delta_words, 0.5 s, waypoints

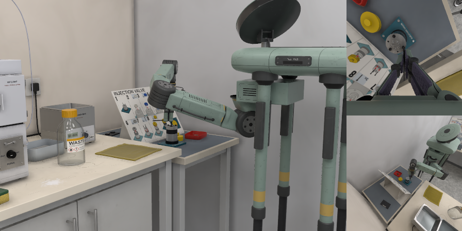R -26 337 1951, -4 100 -1, 25 0 -97, 3. Base. Camera 477, 0 16 99, 100 0 0

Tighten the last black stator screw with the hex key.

R away 13 cw 44 close 2 B499500500
